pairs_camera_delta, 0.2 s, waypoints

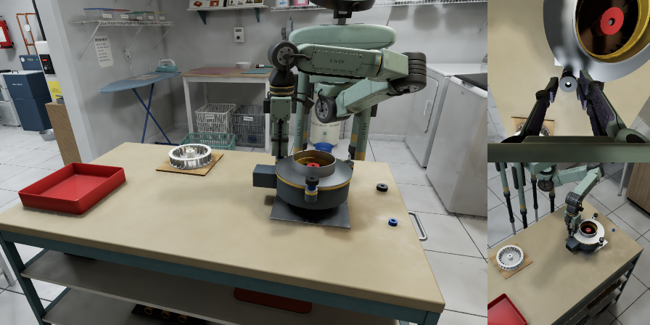R 104 -45 826, 3 91 42, -17 42 -89, 37. Base. Camera 456, -3 -91 -42

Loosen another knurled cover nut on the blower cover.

position x=+0 y=+0 z=+0 rotation rx=+0.0 ry=+0.9 rz=+0.4 grip=+2 | base forward=+0 left=+0 turn_left=+0.0
